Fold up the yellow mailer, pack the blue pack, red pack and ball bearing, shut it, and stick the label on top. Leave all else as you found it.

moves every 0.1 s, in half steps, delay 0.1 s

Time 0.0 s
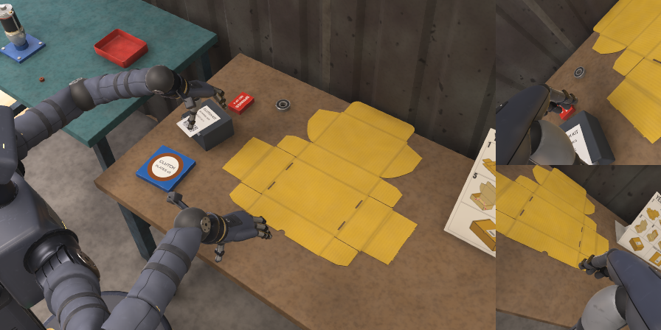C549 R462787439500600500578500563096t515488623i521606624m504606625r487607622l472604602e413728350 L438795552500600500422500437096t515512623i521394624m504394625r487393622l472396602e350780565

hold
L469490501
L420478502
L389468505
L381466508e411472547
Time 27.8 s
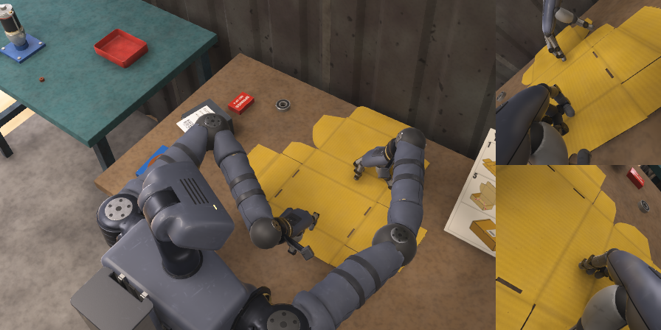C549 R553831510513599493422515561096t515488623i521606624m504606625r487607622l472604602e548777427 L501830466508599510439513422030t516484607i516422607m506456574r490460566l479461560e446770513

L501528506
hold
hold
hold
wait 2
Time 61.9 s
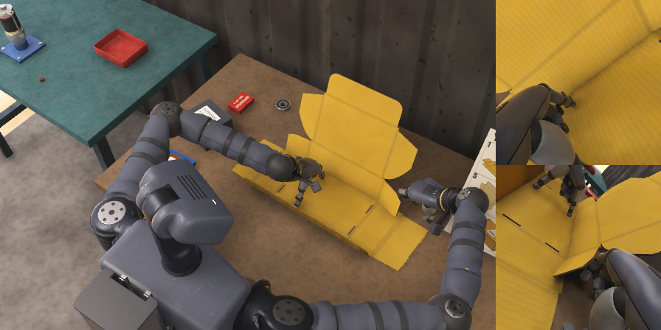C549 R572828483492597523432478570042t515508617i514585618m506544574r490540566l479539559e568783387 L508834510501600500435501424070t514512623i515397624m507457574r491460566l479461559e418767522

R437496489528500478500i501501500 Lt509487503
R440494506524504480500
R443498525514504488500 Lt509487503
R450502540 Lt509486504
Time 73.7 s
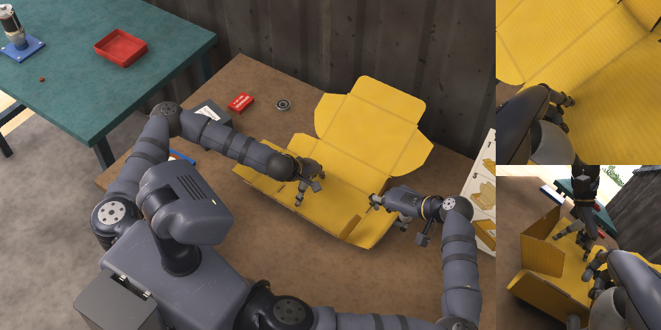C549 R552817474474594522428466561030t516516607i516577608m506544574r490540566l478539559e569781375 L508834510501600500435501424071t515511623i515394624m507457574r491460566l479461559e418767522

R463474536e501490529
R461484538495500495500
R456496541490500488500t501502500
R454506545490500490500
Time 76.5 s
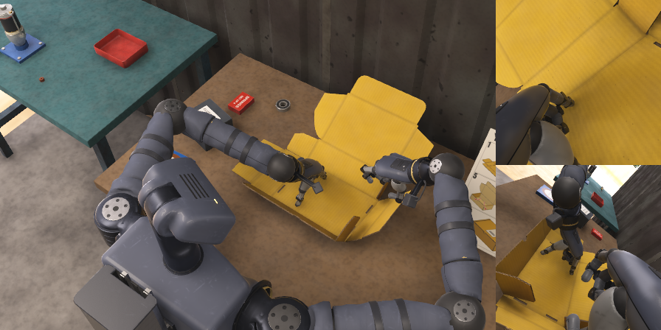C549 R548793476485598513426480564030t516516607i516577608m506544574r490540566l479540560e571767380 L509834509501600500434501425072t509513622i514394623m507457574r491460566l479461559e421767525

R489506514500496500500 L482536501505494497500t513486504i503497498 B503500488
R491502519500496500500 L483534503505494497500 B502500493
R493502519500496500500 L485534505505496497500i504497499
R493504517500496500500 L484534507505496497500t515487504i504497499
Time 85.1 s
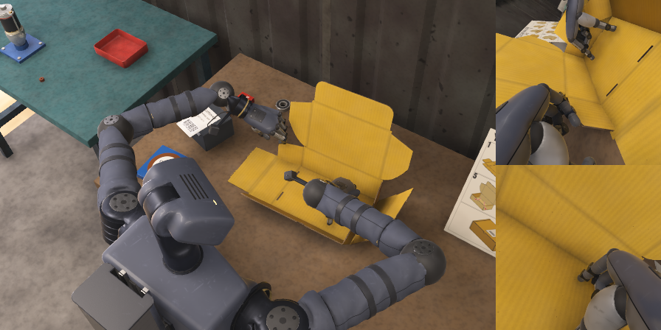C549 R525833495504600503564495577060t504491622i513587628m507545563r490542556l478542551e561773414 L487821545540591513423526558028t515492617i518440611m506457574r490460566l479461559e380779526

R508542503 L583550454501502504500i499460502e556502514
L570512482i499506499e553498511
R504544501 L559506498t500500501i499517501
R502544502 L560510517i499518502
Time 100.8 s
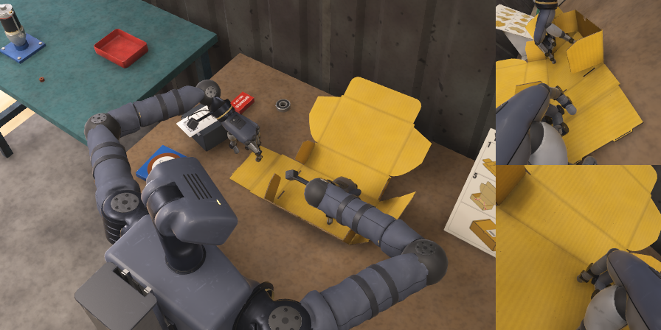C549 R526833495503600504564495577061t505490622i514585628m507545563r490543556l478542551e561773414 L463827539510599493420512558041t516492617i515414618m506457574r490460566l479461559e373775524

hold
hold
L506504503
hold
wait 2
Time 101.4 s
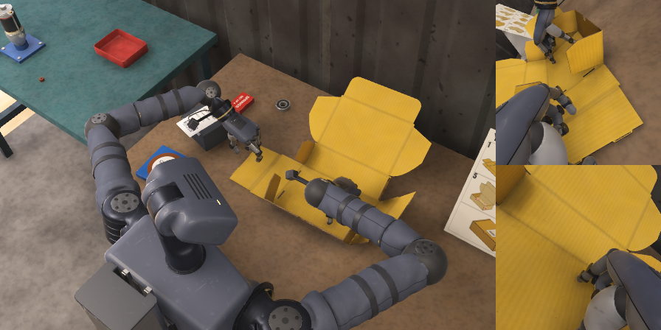C549 R526833495503600504564495577061t505490622i514585628m507545563r490543556l478542551e561773414 L463827539510599493420512558041t516492617i515414618m506457574r490460566l479461559e373775524

L503524507t499496493i500506493
L503542505
L505544505498502502500t500496493i501505493
L505538505t501496496i501502497
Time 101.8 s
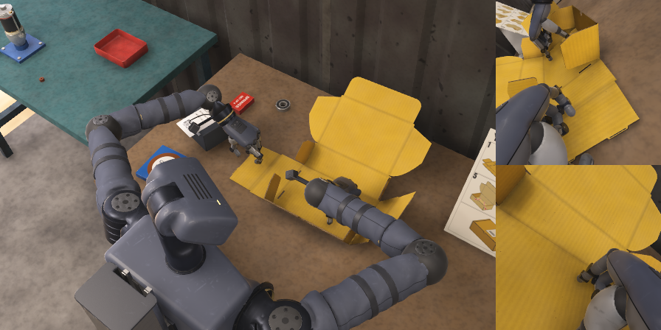C549 R526833495503600504564495577061t505490622i514585628m507545563r490543556l478542551e561773414 L463832539510599493420512559034t515488611i515420611m506457574r490460566l479461559e373776524

L506532503t501494500i501505499m500500499r500500499l500500499
L508526501t501498498i500501498m501500500r500501500l501500500
L513518498t500497501i500504499m500500499r500500499l500500499
L517516495t500491499i501509496m500500497r500500497l500500498
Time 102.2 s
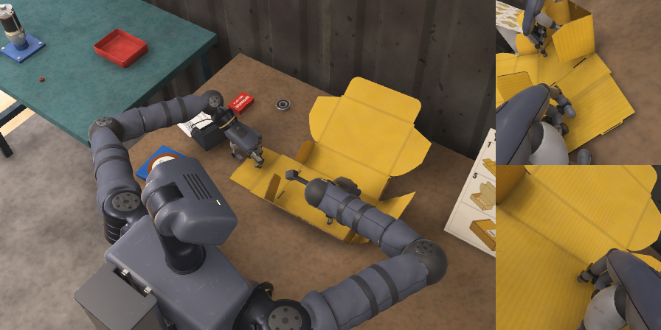C549 R526833495503600504564495577060t505490622i514585628m507545563r490543556l478542551e561773414 L464837539509599493420512559029t516484608i516423609m506457574r490460566l479461559e374779524

L519512493t501487497i502511495l500500497
L519512493t501501499i500496500m500500501r500500501l500500501
L516512493t501502499m500500503
L513510494t501501499l500500502
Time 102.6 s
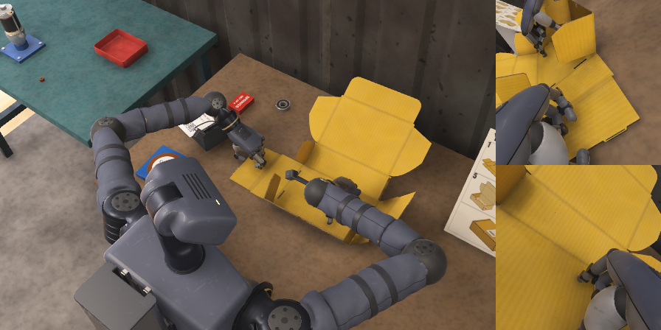C549 R526833495503600504564495577060t505490622i514585628m507545563r490543556l478542551e561773414 L466837537509599493420511559027t515484607i517428606m506457572r490460564l479461558e376779525

R502544498 Ll500500501
L511512498
L511510498t501498499
L511506496
L511498496
L511490498496500497500t501497499
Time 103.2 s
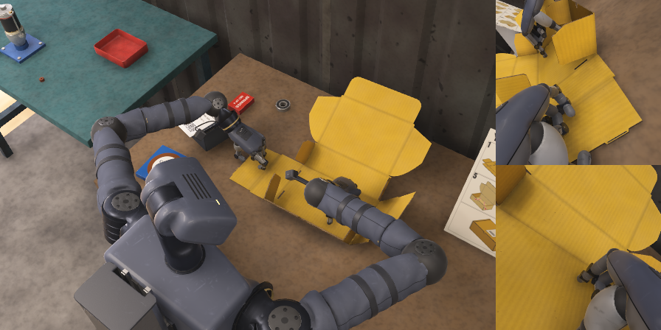C549 R526833495503600504564495577060t505490622i514585628m507545563r490543556l478542551e561773414 L467837537509599493420511559031t516486607i516422608m506456574r490460566l478461559e376779525

L511482498497500495500t501496498
L513478496495500495500
L515472495493500493500t500495497
L520468491492500490500e500488502
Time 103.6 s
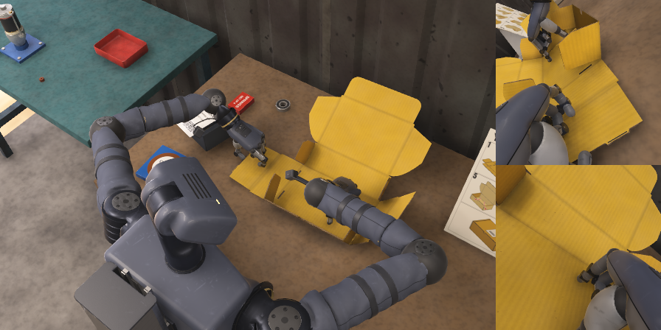C549 R526833495503600504564495577060t505490622i514585628m507545563r490543556l478542551e561773413 L467833537512599491420514558031t516486608i516422608m506456574r490460566l478461559e375778525

L522468488492502490500e502490502
L527470486490502490500t500497498
L529474485490500490500
L531478483492500490500
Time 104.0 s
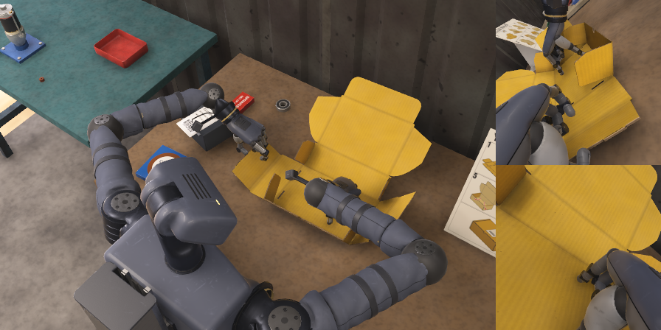C549 R526833495503600504564495577060t505490622i514585628m507545563r490543556l478542551e561773413 L470824535519597486422524558028t516483606i516422608m506456574r490460566l478461559e374777525

L527484486493500493500
L499494508494500497500t500501500
L466508531
L457536537t500502500
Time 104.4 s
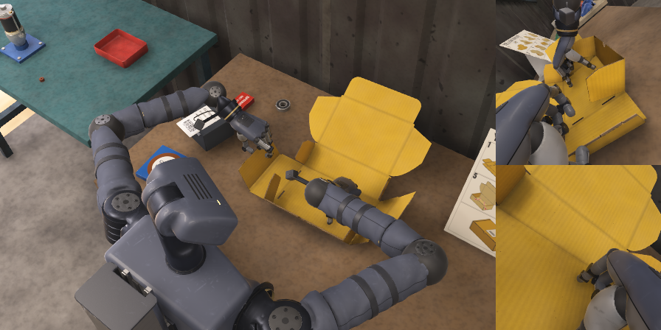C549 R526833495503600504564495577060t505490622i514585628m507545563r490543556l478542551e561773413 L472820533524595482423530556026t516481606i516422608m506456574r490460566l478461559e374777525

L466562533t500502500
L484572520t500502501e497516495
L501566508e504512499
L515542496
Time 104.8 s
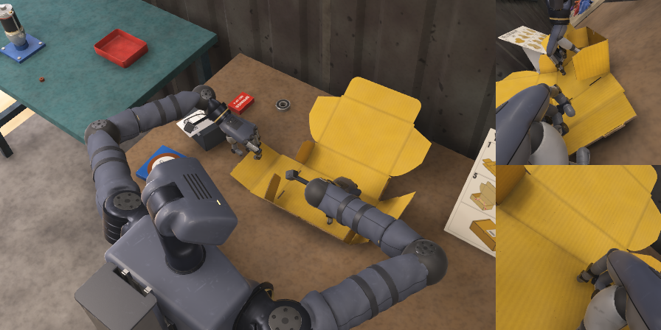C549 R526833495503600504564495577060t505490622i514585628m507545563r490543556l478542551e561773413 L465830538524595481423531556028t516483606i516422608m506456574r490460566l478461559e372780523

L524518490
L531504487496500497500
L533496483495500493500
L529484485
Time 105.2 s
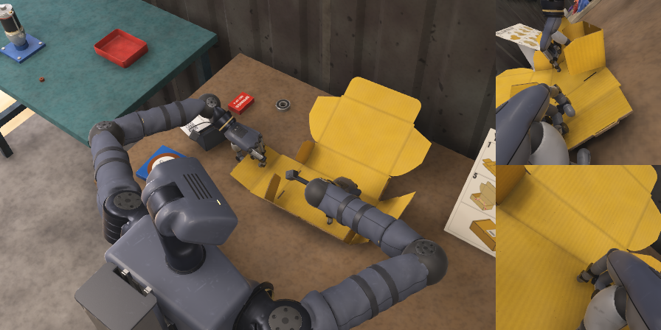C549 R526833495503600504564495577060t505490622i514585628m507545563r490543556l478542551e561773413 L468835535525595481424532556029t516484607i516422608m506456574r490460566l478461559e374782524

L526470488
L528458489
L531454487
L533454485
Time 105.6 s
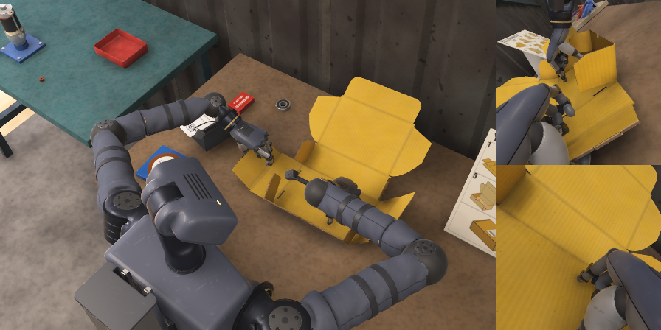C549 R526833495503600504564495577060t505490622i514585628m507545563r490543556l478542551e561773414 L474828531527594480424534556029t516484607i516422608m506456574r490460566l478461559e375781524

L536456482t499500500
L540460481e521480510
L542464479t499500499
L545470477
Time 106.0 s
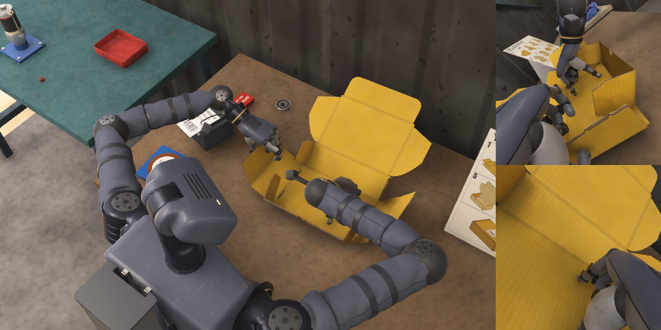C549 R526833495503600504564495577060t505490622i514585628m507545563r490543556l478542551e561773414 L481817526527594480424534556030t516484607i516422608m506456574r490460566l478461559e378777526

L547476476500500502500t499499499
L549486474503500507500
L554498471508500514500l501500500
L556508469508500514500e551476511
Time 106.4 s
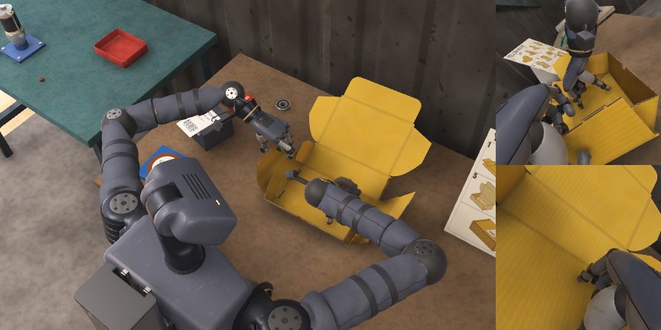C549 R526833495503600504564495577060t505490622i514585628m507545563r490543556l478542551e561773414 L489809520525595482423531556031t516485607i516422608m506456574r490459566l478461560e385774528

L556516469504500511500t500497499
L552522470
L551526472497500504500t500497499r499502501
L549530474t500497499
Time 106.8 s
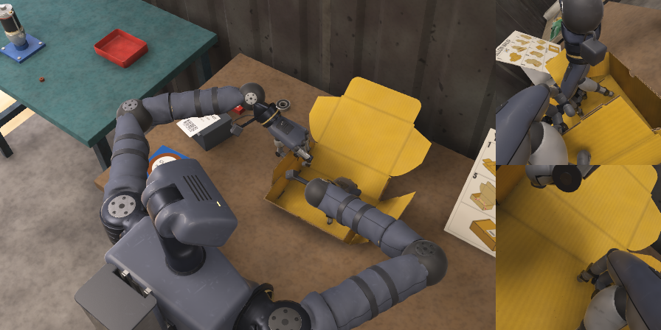C549 R526833495503600504564495577060t505490623i514585628m507545563r490543556l478542551e561773414 L500808512517598488422521558030t516485607i516422608m506456574r490459565l479461559e396769530

L542530479
L505514505496498499500r500502501l500501500
L470500531t501494498e462498499
L449484546
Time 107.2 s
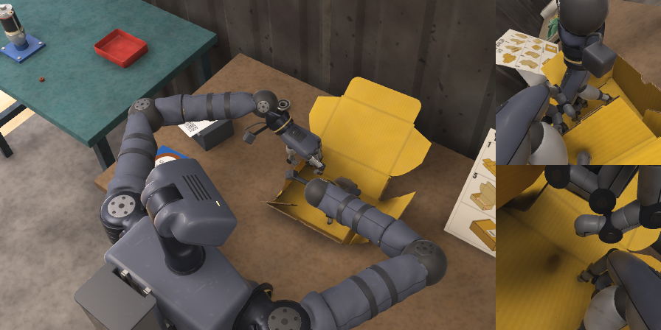C549 R526833495503600504564495577060t505490623i514585628m507545563r490543556l478542551e561773413 L505810508516598489421519559031t515485607i516422608m506456574r489460566l479461560e402769530

L447474550
L451466546l500499500
L456458541t500500499r500499499
L461450538t500502501
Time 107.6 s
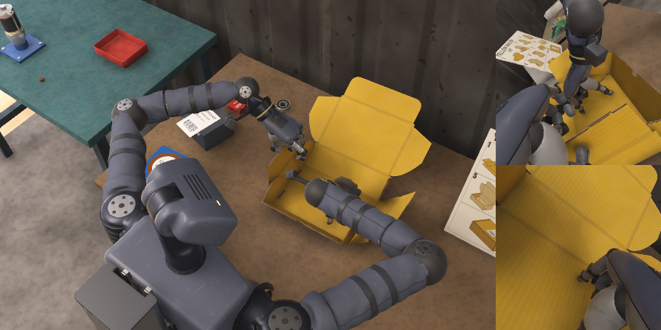C549 R526833495503600504564495577060t505490623i514585628m507545563r490543556l478542551e561773413 L494803517517598488421521558026t516481606i516422608m506456574r490461567l479462560e391768529

L466452535t500503501
L482472523
Le500490500
hold
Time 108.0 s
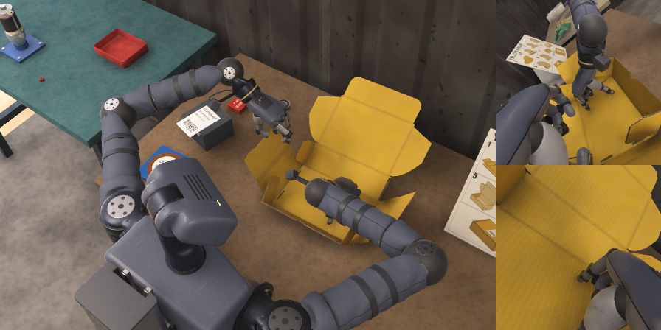C549 R526833495503600504564495577060t505490623i514585628m507545563r490543556l478542551e561773413 L486793523517598487421521558029t516483607i516422608m506456574r490460566l478461560e386765528

hold
hold
hold
L505506509
hold
